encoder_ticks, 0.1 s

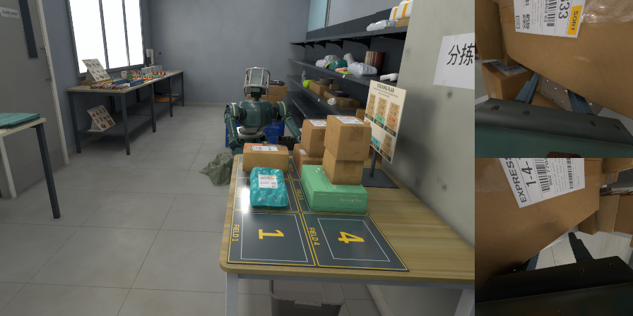R joints 57 6 -123 61 27 -56 26, 499 -92 232, 55 -19 -81, 79 -19 58, 57. L joints 51 19 -105 56 22 -27 -20, 548 129 228, 55 -14 -82, -77 29 -57, 56. Torso joints 22. Base. Camera 2456 -844 1307, -91 26 -34, 27 96 3
2694,2119,652,2738,2350,1415,2347,57,2629,2269,850,2687,2295,1745,1816,56,22,0,0,2048

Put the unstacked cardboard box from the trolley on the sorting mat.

2749,2138,680,2846,2384,1336,2355,56,2673,2297,861,2811,2312,1642,1852,56,22,0,0,2048
